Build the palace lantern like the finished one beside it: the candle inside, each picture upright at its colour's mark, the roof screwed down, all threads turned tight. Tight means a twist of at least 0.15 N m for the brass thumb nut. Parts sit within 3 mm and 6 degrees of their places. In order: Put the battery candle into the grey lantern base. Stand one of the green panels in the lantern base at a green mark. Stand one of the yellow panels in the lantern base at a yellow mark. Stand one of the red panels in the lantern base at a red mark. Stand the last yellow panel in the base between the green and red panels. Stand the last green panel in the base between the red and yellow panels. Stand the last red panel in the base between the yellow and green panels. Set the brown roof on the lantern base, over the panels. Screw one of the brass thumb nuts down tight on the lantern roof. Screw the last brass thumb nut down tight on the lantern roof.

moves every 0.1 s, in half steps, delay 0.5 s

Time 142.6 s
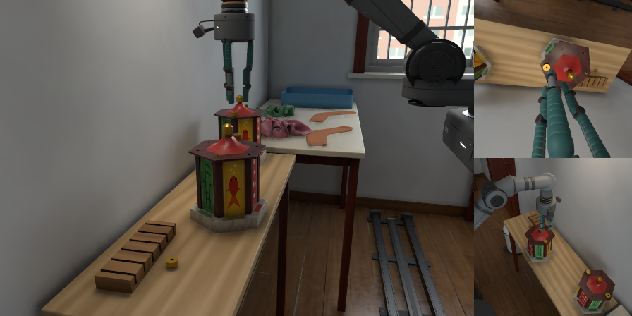C518 R495537479499600499560499420036e551466462

B499565500
B500563500
B500558500
B499552500
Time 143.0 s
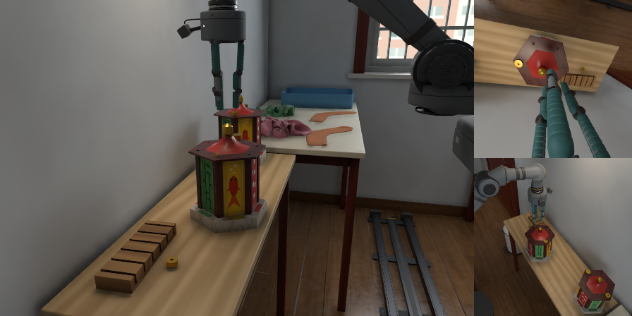C518 R489537457500600499561499420036e544466438

B499545500
B500535500
B500524500
B500513500
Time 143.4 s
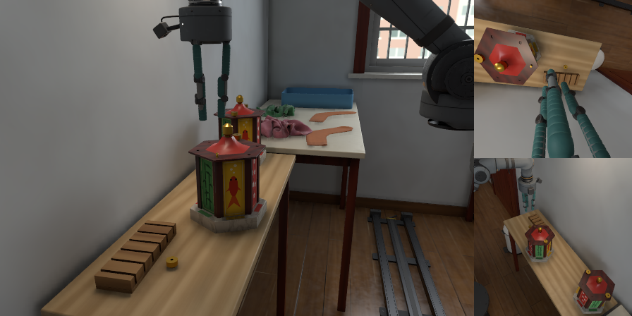C518 R481537430500600499561500420036e537466411

hold
hold
hold
hold
